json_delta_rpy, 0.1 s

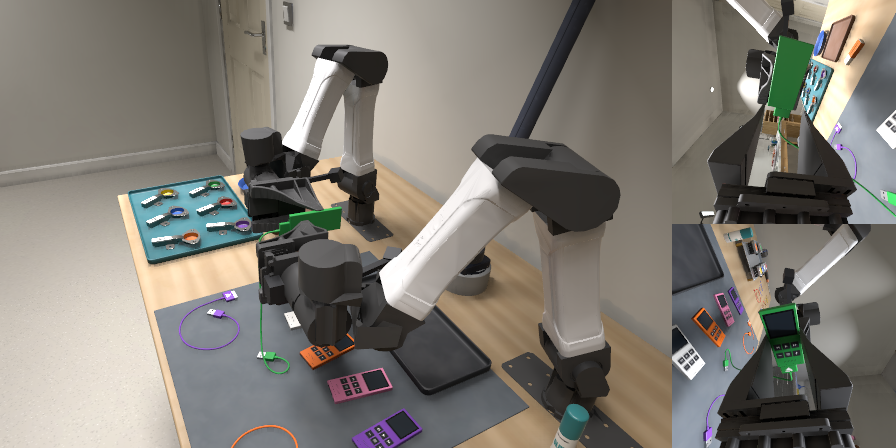R 293 -60 181, 5 100 -1, -4 1 100, 39. L 334 -11 180, -6 -100 0, 1 0 -100, 48. Camera 581 539 561, -41 -76 -51, -89 46 2

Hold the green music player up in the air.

{"right": {"grip": 0.39}, "left": {"position": {"x": 7.3, "y": -6.7, "z": -0.4}, "rotation": {"roll": -0.1, "pitch": -0.6, "yaw": 0.0}}}
